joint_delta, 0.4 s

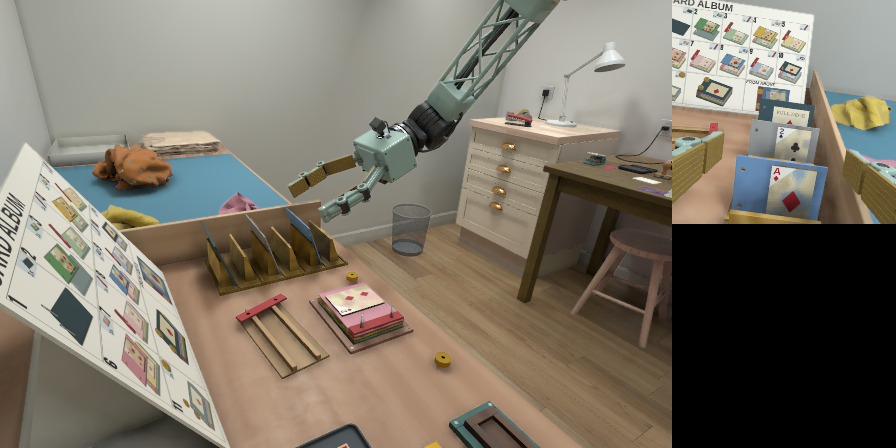R joints 73 63 82 89 60 39, 600 -866 935, 91 0 -42, 0 -100 0, 143. Torso joints 158. Base. Camera 927 -168 1218, -45 -80 -40, -88 48 3

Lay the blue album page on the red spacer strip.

R496510493506497496500
